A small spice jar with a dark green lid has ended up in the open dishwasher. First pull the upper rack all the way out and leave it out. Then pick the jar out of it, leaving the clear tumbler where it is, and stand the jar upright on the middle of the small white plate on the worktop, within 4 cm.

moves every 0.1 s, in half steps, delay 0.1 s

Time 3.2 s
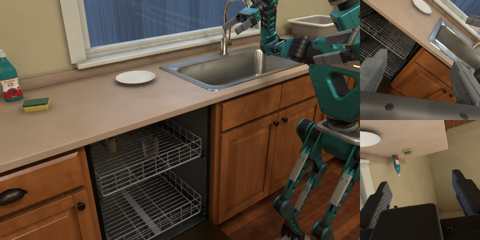C526 R552566595419547465538498408094e614599657 L599559472435536567556464574094e677596416

hold
R494500493498498499500
R483498483497496497500
R462496464494492493500
R442494444489488489500
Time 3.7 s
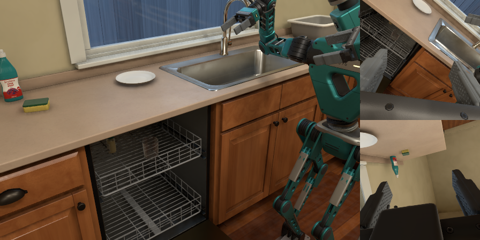C526 R549566593420547462541495409094e612597657 L599559472435536567556464574094e677596416

R430496431488486487500
R427498423485486488500
R426498420483486489500
R426500420483484489500
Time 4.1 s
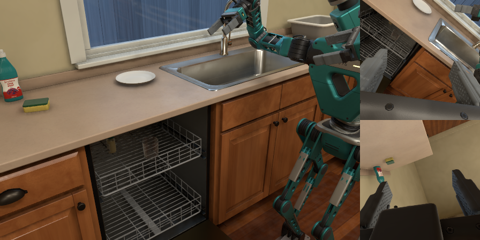C526 R534565577430550449549482415094e598589653 L599559472435536567556464574094e677596416

R426502420483486489500
R426504420480488490500
R426504418479488492500
R428506419481488493500
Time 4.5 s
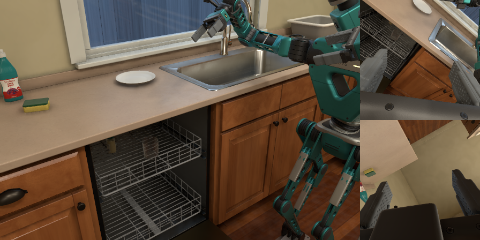C526 R517566559441548435555466424094e583584645 L599559472435536567556464574094e677596416

R428510419479490492500
R430514420477492493500e451492449
R431516418477492493500e455496451
R433516419477494493500
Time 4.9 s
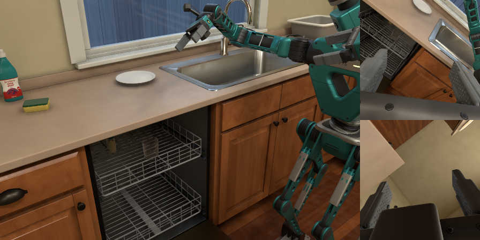C526 R501569540449540424558451435094e570582634 L599559472435536567556464574094e677596416

R435522417477496493500
R435524417476498495500
R436526416474500494500
R438526414472502494500
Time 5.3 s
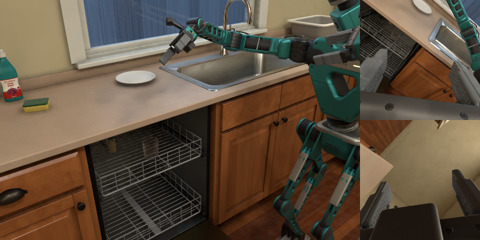C526 R487574522454529416557437447094e560584620 L599559472435536567556464574094e677596416

R443528414472504496500
R446528413471506497500
R448526412467508498500
R455524410465508497500
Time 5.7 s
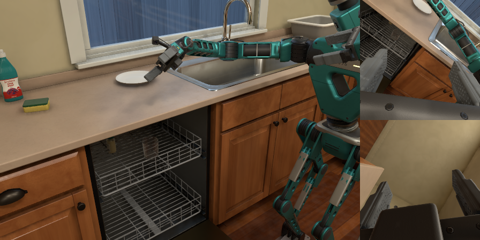C526 R474581502453512413553425461094e552591602 L599559472435536567556464574094e677596416

R463528411465510495500
R475530415464514493500
R484542423466516487500
R491554434470516484500
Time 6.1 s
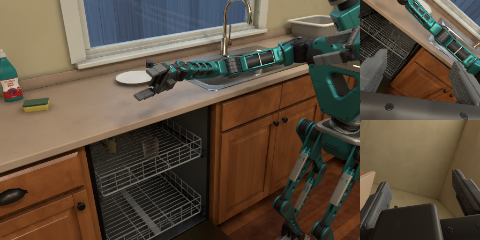C526 R468588482446492416546414478094e552603578 L599559472435536567556464574094e677596416

R498566448473518481500
R507578460476520478500
R510582474479522477500
R512584485481522476500
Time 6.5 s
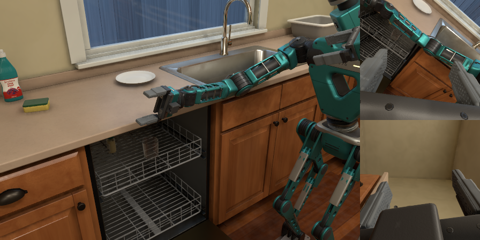C526 R468603471433486427529405491094e559616561 L599559472435536567556464574094e677596416

R513580499484524475500
R515576512486526475460
R515572523485526477460
R516570532484526479460
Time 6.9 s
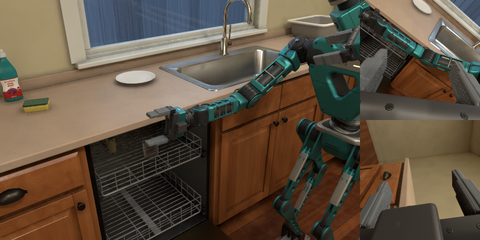C526 R471621472419493442510400499089e568627555 L599559472435536567556464574094e677596416

R515564538484526479461
R516560547486528480500
R515560555486528482500
R518560560486528482500
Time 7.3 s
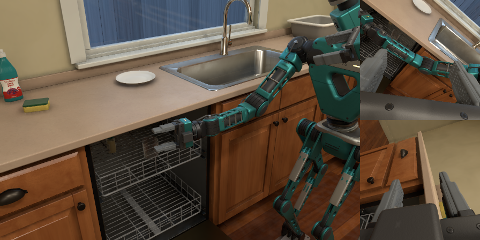C526 R474636482408501461494401510053e576637555 L599559472435536567557464574094e677596416

R518560565486530480500
R519560567486528480500
R520564570487528478500
R521568574488528476500
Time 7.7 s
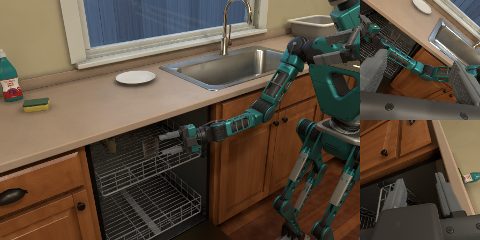C526 R479650497403513481483404523046e585645557 L599559472435536567557464574094e677596416

R523568575490526477500
R522570577490526477500
R521568579490526475500
R521566579491526473500
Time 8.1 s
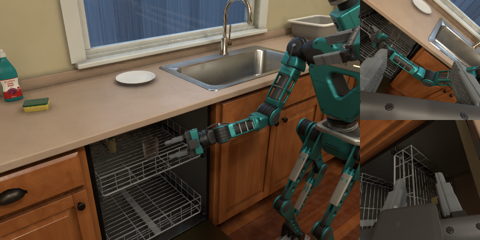C526 R483665514405530499471411536046e592651560 L599559472435536567557464574094e677596416

R518562575491526473500
R516558575490524475500
R513552571490524475500e511506500
R508544567490524475500
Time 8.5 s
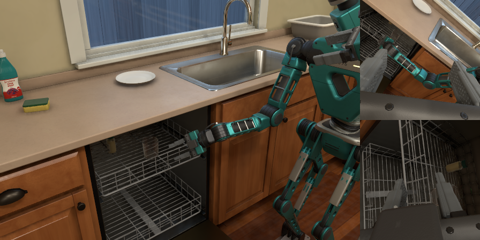C526 R487679531414549514462421549046e597654563 L599559472435536567556464574094e677596416

R505532549493520480500
R502520533496512488500
R502510518498506493500
R500502506499504497500
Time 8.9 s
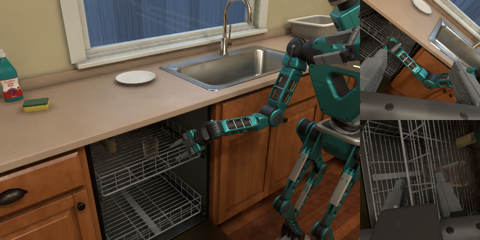C526 R489685541423561521459429557046e596654563 L599559472435536567556464574094e677596416

hold
R501500498
R501500498500500500489
R494502504
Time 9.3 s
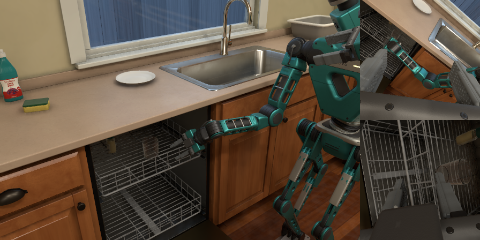C526 R489685541424561522459429558046e596654562 L599559472435536567556464574094e677596416

R485506511
R468516522
R451526533
R444532534
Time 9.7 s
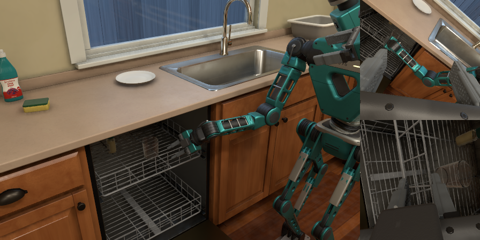C526 R483688545424561522459429558035e593652563 L599559472435536567556464574094e677596416

R448532529
R457528522
R465524514500498500466
R476518508
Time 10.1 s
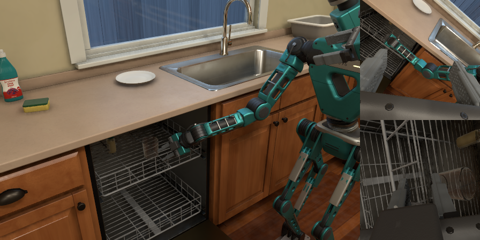C526 R472695550424561522459429558035e582646565 L599559472435536567556464574094e677596416

R485512505500500500500
R493506502
hold
hold
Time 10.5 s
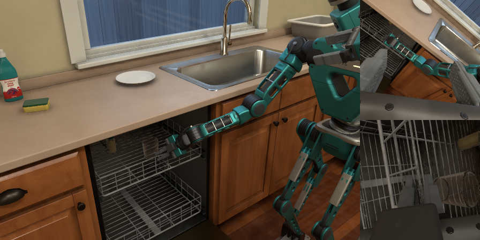C526 R469697551424561521459429558011e577642565 L599559472435536567556464574094e677596416

hold
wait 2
R505502491
R513502482498500499500
R528502459495500496500
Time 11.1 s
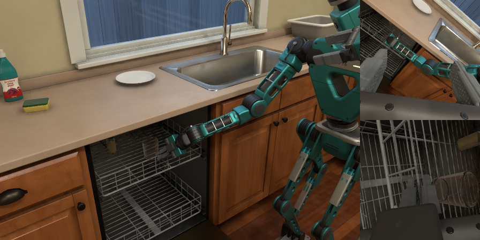C526 R469697551424561521459429558010e577642565 L599559472435536567556464574094e677596416

R542504441491500495500
R553504422488500491500
R562504410483500487500
R568504402480500486500
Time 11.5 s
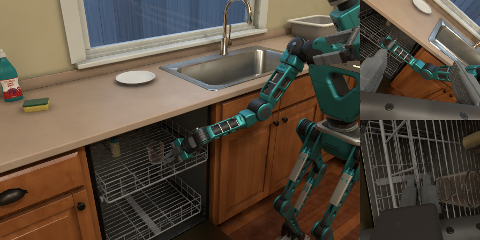C526 R478697539427566517456435562011e583645561 L599559472435536567557464574094e677596416

R568504400480500486500
R571504399478500485500
R572504397474500484500
R572504397475500482500
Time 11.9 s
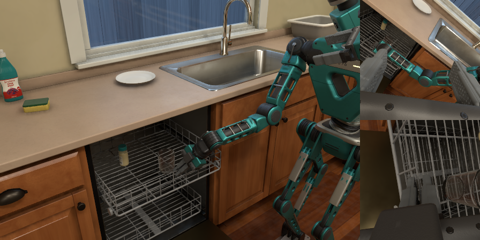C526 R492697519434575507450450571011e591647553 L599559472435536567557464574094e677596416

R572504397475500482500
R572504397475500482500
R572504395476500484500e521492474
R572504397478500485500e509494486
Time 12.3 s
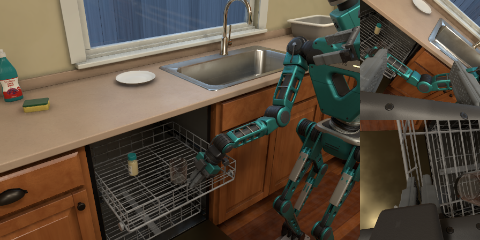C526 R507698498444583493446469578011e597646544 L599559472435536567557464574094e677596416

R572504397478500485500e502492488
R570504400480498486500e499490487
R568504402483498487500e497484480
R561504414488500491500e495482479
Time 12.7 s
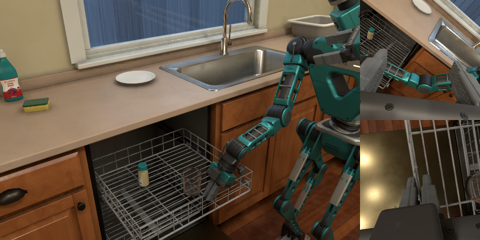C526 R521698478452586482443485581011e598644542 L599559472435536567557464574094e677596416

R551504428491500495500e493480478
R538504446e495480479
R532504456
R524504466
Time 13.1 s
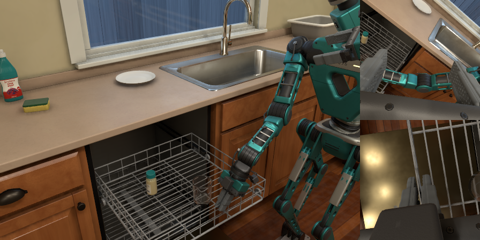C526 R530698465454586478443490581010e597640537 L599559472435536567557464574094e677596416

R518504475
hold
hold
hold
R512504485496500499512
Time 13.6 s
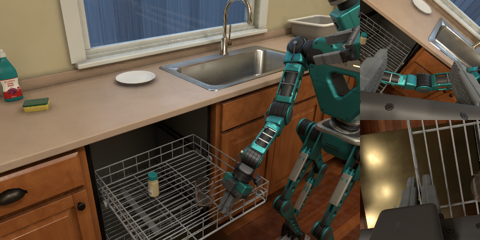C526 R532698463454586479443490581010e597638535 L599559472435536567556464574094e677596416

hold
hold
hold
R504496500499500497540e495504507
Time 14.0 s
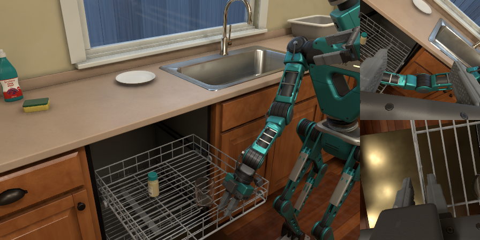C526 R532698461454586478443491581023e597638534 L599559472435536567556464574094e677596416

R508482507501500498540e496516522
R511458521499502502534e508532535
R521434529496502505500
R507426543493504508500
